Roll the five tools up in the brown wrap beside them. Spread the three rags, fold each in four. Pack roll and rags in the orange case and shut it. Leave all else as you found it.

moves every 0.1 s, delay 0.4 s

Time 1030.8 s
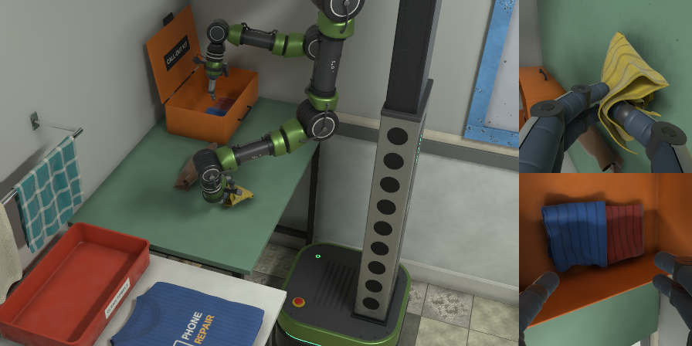C538 R468802780507589544532456584089t500446646i512553646m488553647e556751762 L480829660528557577480582446000t500507647i512495648m488495648e546757652

hold
hold
L501498501t500476486
L501497502t500481490i500516492m500514493
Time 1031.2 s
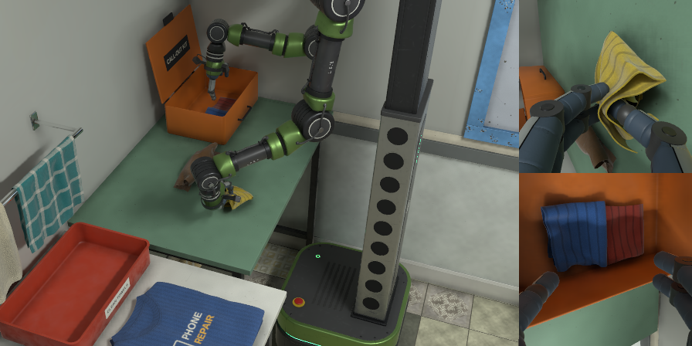C538 R468802780507589544532456584089t500446646i512553646m488553647e556751762 L479831658529556578480583448000t500507647i512495648m488495648e544757651

L501497502t500497496i500502496m500501497
L502497502t500500499i500499498m500499499
L502496502t500510499i500490498m500490499
L502496502t500506500i500494500m500494500
L501496502t500510500i500489500m500490500
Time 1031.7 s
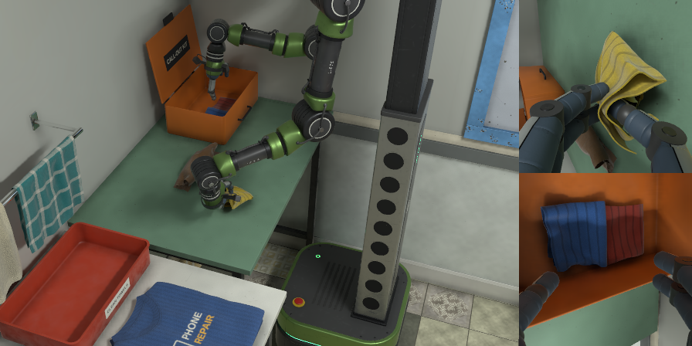C538 R469802780507589544532456584089t500446646i512553646m488553647e556751762 L480831658529556578480583447000t500507646i512495648m488494647e544757652

L501497502t500505500i500494500m500494500
Li500496500m500496500
hold
hold
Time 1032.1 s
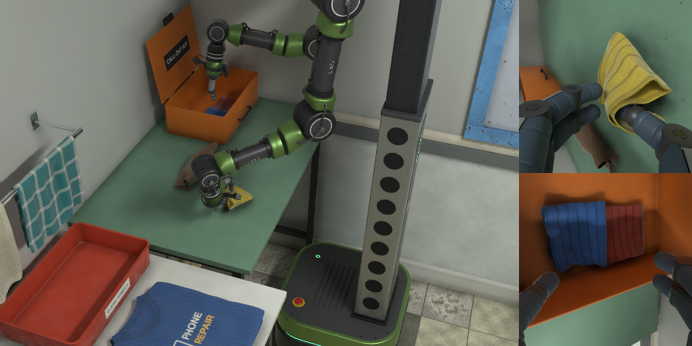C538 R469802780507589544532456584089t500446646i512553646m488553647e556751762 L480830658528556578480583447009t500514645i512488646m488488646e545757652

hold
hold
hold
L501500500505500498500
